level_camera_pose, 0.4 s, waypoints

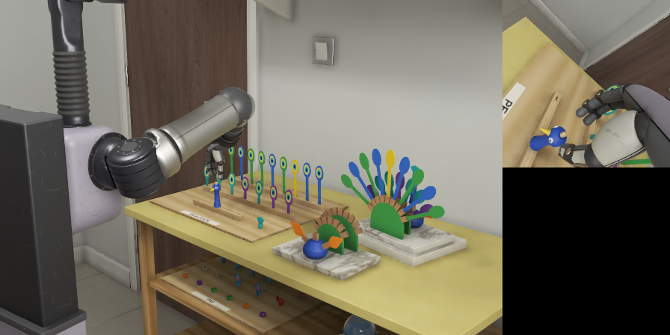R -104 535 1829, 1 100 1, -48 0 88, 34, tips 13 16 105, 20 63 106, 6 63 105, -9 34 56. Base. Camera 660, 0 27 96, 100 1 0
R474634707501600501452500588034t500500500i500500500m500500500r500500500 B500500500

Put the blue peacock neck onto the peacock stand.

R474643707501600501453500588034
